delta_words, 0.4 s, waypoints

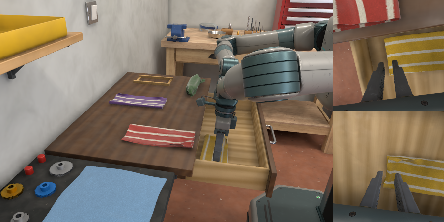R 235 580 1030, -6 100 -2, -21 -3 -98, 28. L 185 580 805, -7 100 -4, 22 5 97, 19. Base. Camera 1333, 0 45 89, 100 -1 0

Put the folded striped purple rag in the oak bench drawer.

R up 7 tipaway 0 L up 6 tipaway 0 B500500500
